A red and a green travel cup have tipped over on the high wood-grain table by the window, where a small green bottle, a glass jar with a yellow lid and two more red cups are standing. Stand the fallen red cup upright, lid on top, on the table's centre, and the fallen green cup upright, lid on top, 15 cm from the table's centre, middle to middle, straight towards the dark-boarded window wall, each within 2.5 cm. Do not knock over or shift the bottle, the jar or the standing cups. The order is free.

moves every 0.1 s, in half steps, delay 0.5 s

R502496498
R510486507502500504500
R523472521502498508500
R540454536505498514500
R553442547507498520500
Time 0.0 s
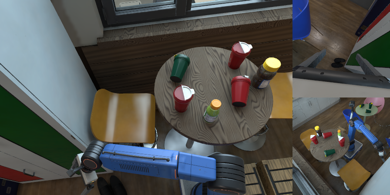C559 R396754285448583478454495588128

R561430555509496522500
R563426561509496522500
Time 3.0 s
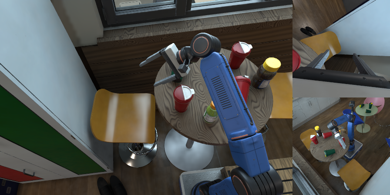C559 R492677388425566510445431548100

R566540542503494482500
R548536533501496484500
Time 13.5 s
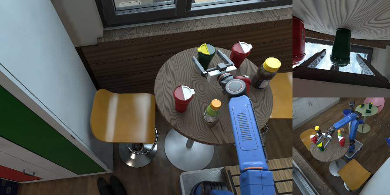C559 R562697428473520594404499473127

R551486447462514496500
R550492453462514496500
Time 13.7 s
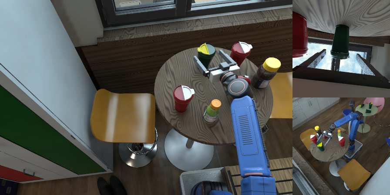C559 R562691422473523594404496473127

R544496460462514496500
R542498462462514494496
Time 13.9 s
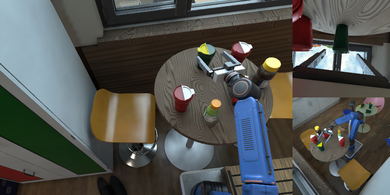C559 R565687416475530592403492476127

R538498464462514494500
R536500466464514494490
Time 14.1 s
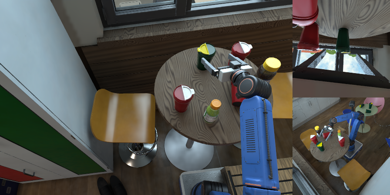C559 R570685410479542588402491481127

R534502468464514494500
R532504468462514494483
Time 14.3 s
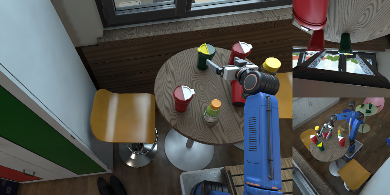C559 R575685405484554583401490488127

R530508468462514494500
R530512468464514494494
